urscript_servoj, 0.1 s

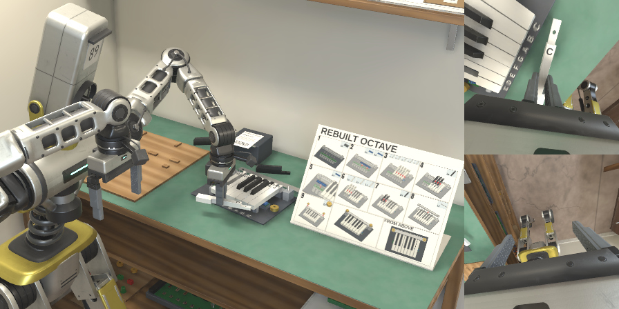R joints 139 35 -99 106 -46 98 -109, 322 -113 341, 0 0 -100, 0 -100 0, 110. L joints 22 112 -41 132 95 -64 41, 263 395 66, 0 0 -100, 21 -98 0, 13. Torso joints 410. Base. Camera 1098 -967 1033, -45 77 -46, 86 52 2
servoj([2.4319, 0.6110, -1.7251, 1.8574, -0.8000, 1.7102, -1.8946]) # right
rq_move(0) # right
servoj([0.3870, 1.9542, -0.7228, 2.2985, 1.6524, -1.1107, 0.7108]) # left
rq_move(225) # left
set_torso([0.410])
set_base([0.000, 0.000, 0.0000])

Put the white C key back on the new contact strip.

servoj([0.4461, 2.0817, -0.8229, 2.2821, 1.7486, -1.0437, 0.7795]) # left
rq_move(255) # left
